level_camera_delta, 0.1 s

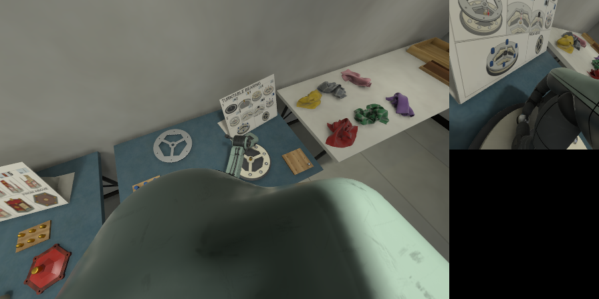R 145 873 482, 0 100 0, 66 0 75, 6, tips 22 37 129, 24 70 131, 8 54 76, -14 51 67. Base. Camera 1678, 0 89 46, 100 0 0

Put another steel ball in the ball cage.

R500501500500500500501t500499500i500501500m500500500r500500500 B500500500
